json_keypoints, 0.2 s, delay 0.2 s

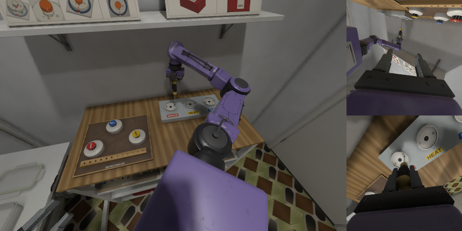R 359 -617 215, 0 0 -100, -99 -17 0, 30. L 396 81 194, 0 -100 -6, 100 0 -1, 60. Base. Head -62 49. Camera 86 -69 647, 30 -58 -76, -89 -46 0
{"right": {"points": [358.5, -617.2, 334.6, 383.5, -613.2, 214.6, 334.2, -621.7, 214.5]}, "left": {"points": [395.5, 200.8, 200.3, 436.1, 81.1, 193.3, 355.7, 80.8, 193.8]}, "base": [0.0, 0.0, 0.000], "head": [-1.091, 0.856]}

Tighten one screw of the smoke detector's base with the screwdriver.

{"right": {"points": [354.5, -615.5, 331.8, 367.6, -631.1, 211.9, 341.6, -600.1, 211.8]}, "left": {"points": [395.6, 200.7, 200.5, 436.2, 81.1, 193.5, 355.8, 80.8, 193.9]}}
